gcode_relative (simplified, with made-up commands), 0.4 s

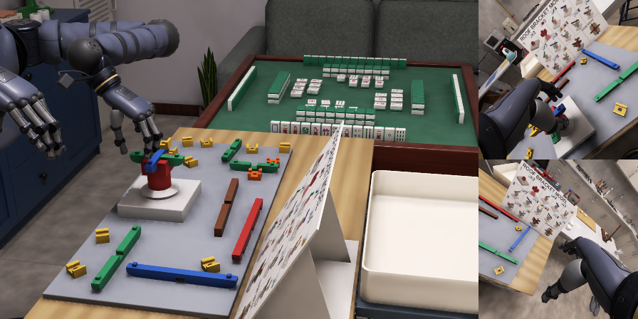R 424 -334 329, 0 0 -100, 100 0 0, 96, tips 15 -12 123, 21 106 124, 4 106 125, -13 107 122, -28 104 102. L 445 14 174, 4 0 -100, -99 12 -4, 44, tips 15 -17 125, 24 -77 126, 6 -76 125, -10 -41 64, -21 -39 59. Camera 1033 -1199 743, -26 87 -41, 96 28 -2

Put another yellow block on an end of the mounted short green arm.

T2 G91 G1 X-12.5 Y-86.5 Z-30.1 A-0.3 B-0.1 C-9.0 S44.5
T2 M100 (ring) 0.0 1.4 1.8
